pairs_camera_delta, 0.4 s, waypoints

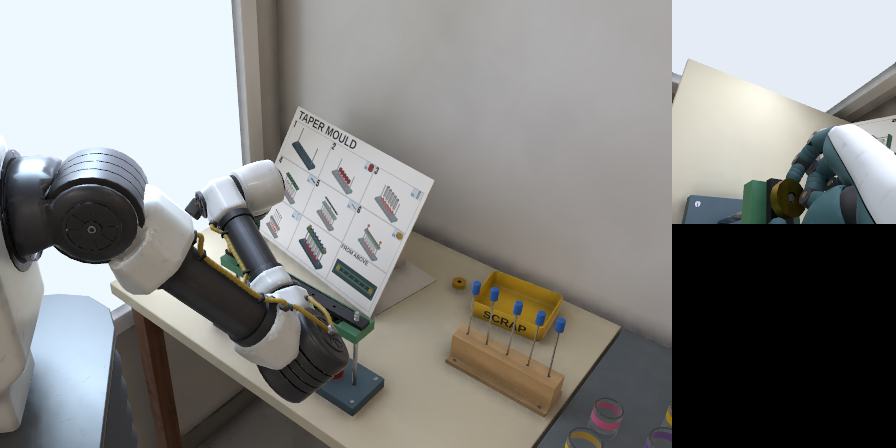R -181 53 1304, 0 83 56, -43 -50 75, 17, tips 17 24 107, 17 69 108, 7 43 73, -9 40 64, -22 40 57. Base. Camera 1729, 1 -83 -56

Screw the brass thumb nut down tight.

position x=-2 y=-2 z=+1 rotation rx=+0.5 ry=-39.6 rz=-26.2 grip=-1 thumb thumb_x=+0 thumb_y=+3 thumb_z=+0 index index_x=+0 index_y=+0 index_z=+0 middle middle_x=+0 middle_y=+0 middle_z=+1 ring ring_x=+0 ring_y=+0 ring_z=+0 little little_x=+1 little_y=-1 little_z=+3 | base forward=+0 left=+0 turn_left=+0.1
